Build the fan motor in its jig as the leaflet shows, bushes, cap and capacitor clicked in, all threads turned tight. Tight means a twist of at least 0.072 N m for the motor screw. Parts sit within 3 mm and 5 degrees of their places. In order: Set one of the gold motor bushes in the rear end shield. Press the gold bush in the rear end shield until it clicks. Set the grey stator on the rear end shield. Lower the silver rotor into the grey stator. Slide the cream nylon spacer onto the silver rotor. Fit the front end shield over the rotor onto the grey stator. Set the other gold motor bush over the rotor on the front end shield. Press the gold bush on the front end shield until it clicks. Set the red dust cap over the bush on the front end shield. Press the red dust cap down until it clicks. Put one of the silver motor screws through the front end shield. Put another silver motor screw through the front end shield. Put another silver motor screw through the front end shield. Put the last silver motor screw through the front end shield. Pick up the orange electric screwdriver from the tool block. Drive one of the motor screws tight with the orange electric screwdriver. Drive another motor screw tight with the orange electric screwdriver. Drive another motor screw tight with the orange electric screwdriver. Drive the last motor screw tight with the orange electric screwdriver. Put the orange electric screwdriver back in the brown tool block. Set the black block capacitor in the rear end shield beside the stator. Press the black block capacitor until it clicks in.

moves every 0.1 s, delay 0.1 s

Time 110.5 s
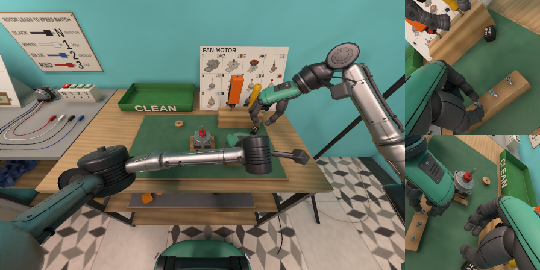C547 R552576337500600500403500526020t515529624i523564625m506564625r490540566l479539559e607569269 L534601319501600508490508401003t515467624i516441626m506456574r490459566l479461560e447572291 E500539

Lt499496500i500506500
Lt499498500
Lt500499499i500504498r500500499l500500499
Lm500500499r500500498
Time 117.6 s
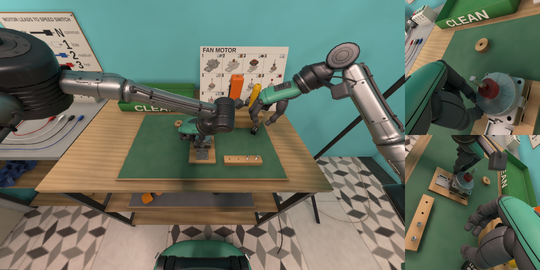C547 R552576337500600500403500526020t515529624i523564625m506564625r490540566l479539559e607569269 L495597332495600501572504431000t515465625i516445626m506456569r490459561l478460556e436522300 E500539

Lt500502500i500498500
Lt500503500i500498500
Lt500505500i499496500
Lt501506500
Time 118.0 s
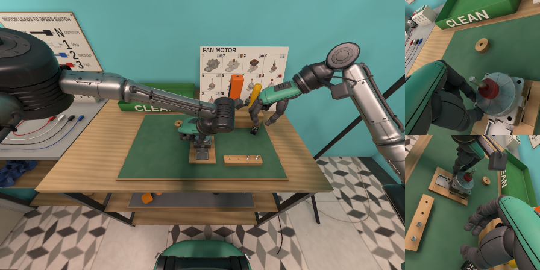C547 R552576337500600500403500526020t515529624i523564625m506564625r490540566l479539559e607569269 L495597332495600501572504431002t515467624i516443626m506456569r490459561l478460556e436522300 E500539

Li500497500
L500500500t500501500
Lt500499500i500498500m500500501r500500501
Lt500497500m500500502r500500502l500500501
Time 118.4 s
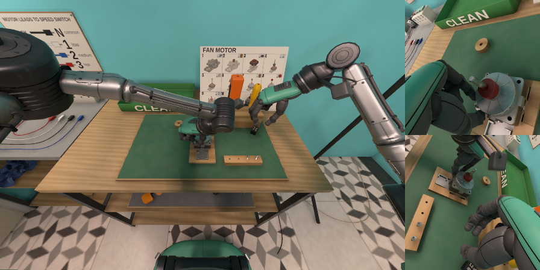C547 R552576337500600500403500526020t515529624i523564625m506564625r490540566l479539559e607569269 L495597332495600501572504431009t515472624i516440626m506456569r490459561l478460556e436522300 E500539

hold
Lm500500502
Lm500500501r500501501l501501501
Lt500499500
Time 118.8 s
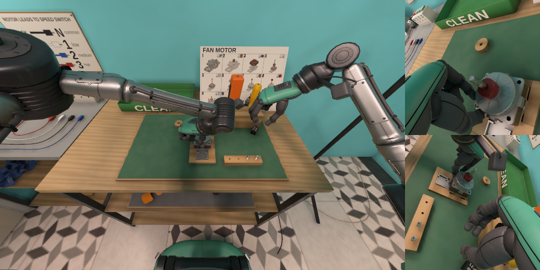C547 R552576337500600500403500526020t515529624i523564625m506564625r490540566l479539559e607569269 L495597332495600501572504431008t515470624i516438626m507456571r490459563l478460557e436522300 E500539

hold
R500497500
R500486500 Lt500499500
R500474500
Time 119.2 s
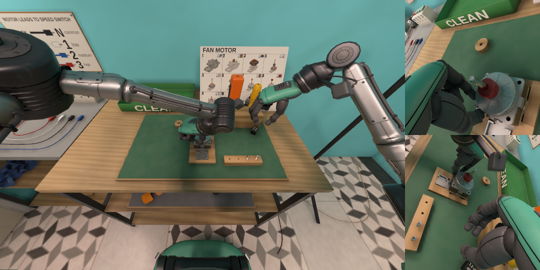C547 R552575337500600500403500526020t515529624i523564625m506564625r490540566l479539559e607569269 L495597332495600501572504431007t515469625i516438626m507456571r490460564l479461557e436522300 E500539

R500463500
R500458499
R500455499e499476516
R500456500e504468513
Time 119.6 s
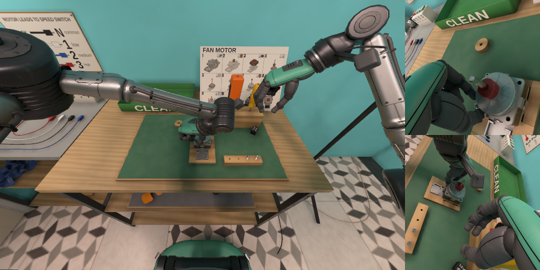C547 R552563337500600500403500526020t515529624i523564625m506564625r490540566l479539559e605564274 L495597333495600501572505431007t515469625i516438626m507456571r490460564l479461557e436522300 E500539

R500457500e506464510
R500459500e503468510
R500466499e501473508
R500475500e502479504
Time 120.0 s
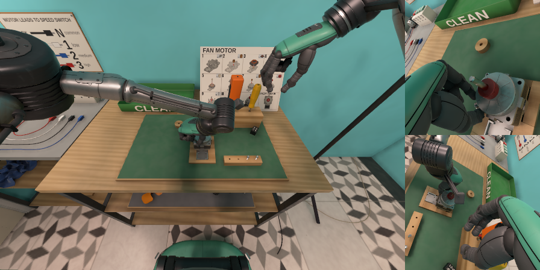C547 R552544337500600500403500526020t515529624i523564625m506564625r490540566l479539559e607551279 L495597333495600501572505431007t515469625i516438626m507456571r490460564l479461557e436522300 E500539

R500486500
hold
hold
hold
hold
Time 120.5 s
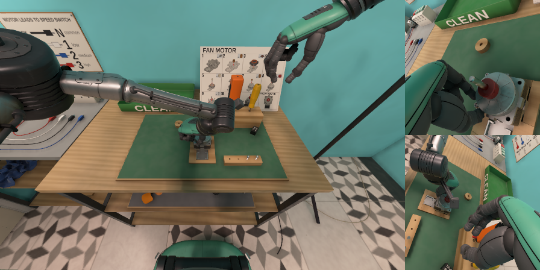C547 R552539337500600500403500526020t515529624i523564625m506564625r490540566l479539559e607545280 L495597333495600501572504431007t515469625i516438626m507456571r490460564l479461557e436522300 E500539

Lt500501500
R500500500
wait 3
Rt500495501i500507502m500496497
Rt500484502i498517503m499484484
Rt500471501i495530501m499478465
R500500500t500468498i494527498m500486459
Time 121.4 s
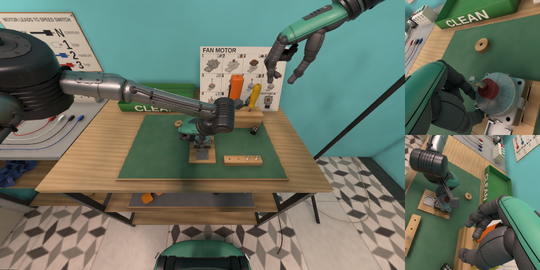C547 R552539337500600500403500526031t515519626i522577628m505552614r490540566l479539559e607545280 L495597333495600501572504431007t515470625i516438626m507456571r490460564l479461557e436522300 E500539

Rt501477498i495519497m501495471
Ri496512497
Rt500493498m501500495
Ri499503499m500501496
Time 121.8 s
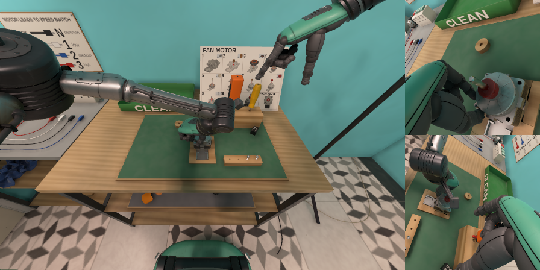C547 R552539337500600500403500526067t515491624i516604624m506542578r490540566l479539559e607545280 L495597333495600501572504431007t515470625i516438626m507456571r490460564l479461557e436522300 E500539

hold
Rt500499500 L500495500
L500486500
L500479499500501500500t500499500m500500501
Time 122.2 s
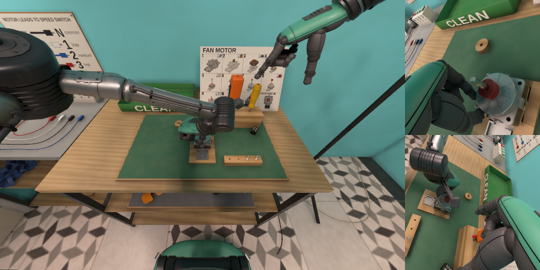C547 R552539337500600500403500526072t515487623i515605624m506543574r490540566l479539559e607545280 L495596333495600501572504431008t515470625i516438626m507456571r490460564l479461557e436522300 E500539

L499478499499504500500l500500501
L497481500499510500500m500500502r500500501
L493486500499515500500r500500502l500500502e479487493
L490489500500518499500e475487491
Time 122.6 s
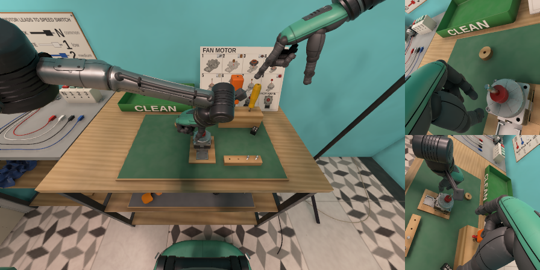C547 R552539337500600500403500526072t515488623i515605624m506544574r490540566l479539559e607545280 L494588333495600501566504425007t515469625i516438626m507456573r490460565l478461558e433518299 E500539

L488491501500519499500
L487492501499520500500
L486493501499520500500m500500501
L486494500499520500500
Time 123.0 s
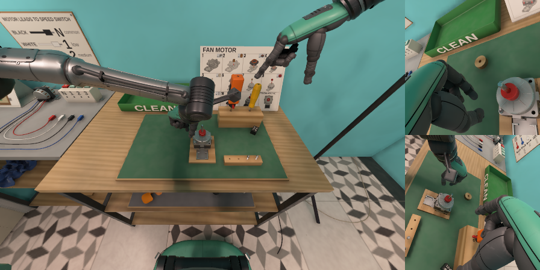C547 R552539337500600500403500526072t515488623i515605624m506544574r490540566l479539559e607545280 L490584333496600501543503410007t515469625i516438626m507456574r490460566l478461560e422514295 E500539

L486494501500520500500
L486494501500519500500
L486495501499519499500e470499481
L486496501499519499500
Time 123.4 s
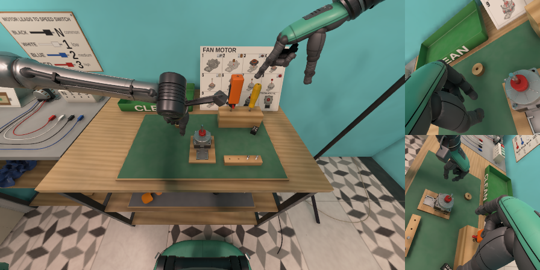C547 R552539337500600500403500526072t515488623i515605624m506544574r490540566l479539559e607545280 L484582334496600502517503401007t515469625i516438626m507456574r490460566l478461560e410514289 E500539

L486495501499520499500
L486495501500520500500
L486495501500520500500
L485496501499519500500
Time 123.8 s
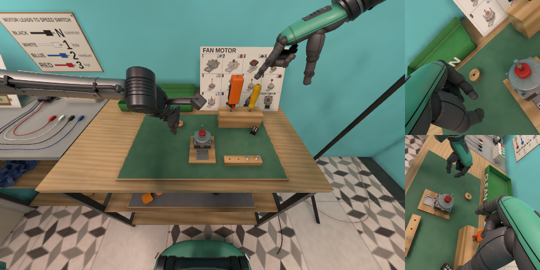C547 R552539337500600500403500526072t515488623i515605624m506544574r490540566l479539559e607545280 L478580334497600502489502401007t515469625i516438626m507456574r490460566l478461560e398515281 E500539

L485497501499519499500
L485497501499519499500e482504479
L485497501499520500500
L486496501500520500500
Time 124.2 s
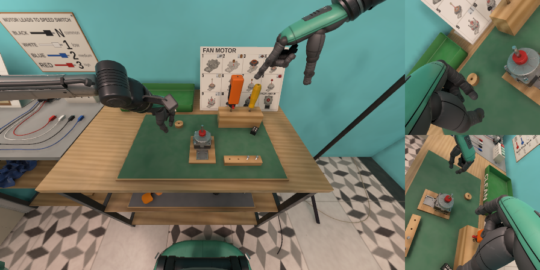C547 R552539337500600500403500526072t515488623i515605624m506544574r490540566l479539559e607546280 L472579335498600501463500407007t515469625i516438626m507456574r490460566l478461560e389518272 E500539

R500500500 L486496501500520500500
L485496501500519500500
L485497502499519500500
L485497502499520499500
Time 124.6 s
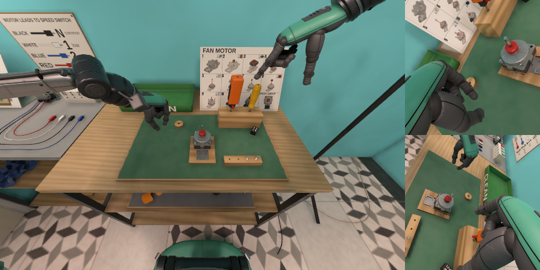C547 R552539337500600500403500526072t515488623i515605624m506544574r490540566l479539559e607546280 L467578335498600502442500419007t515469625i516438626m507456574r490460566l478461560e384521265 E500539

L485497502500520500500
L485498502500520500500
L485498502500520500500
L485498501499520500500
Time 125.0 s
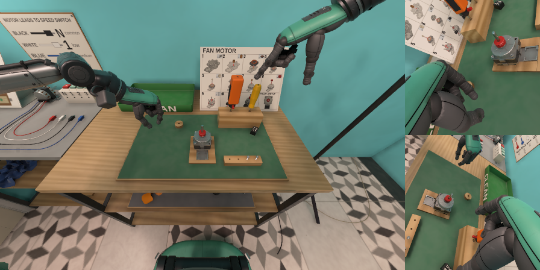C547 R552539337500600500403500526072t515488623i515605624m506544574r490540566l479539559e607545280 L461577336499600501422500438007t515469625i516438626m507456574r490460566l478461560e382524262 E500539

L485498501500520500500
L485499501500519500500
L485499502500519500500e502499504
L488499501499516500500
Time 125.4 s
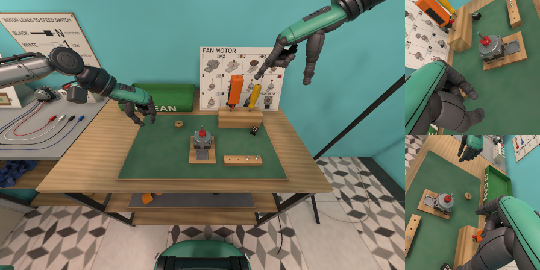C547 R552539337500600500403500526072t515488623i515605624m506544574r490540566l479539559e607545280 L454576336500600501407500464007t515469625i516438626m507456574r490460566l478461560e381526262 E500539

hold
hold
hold
hold
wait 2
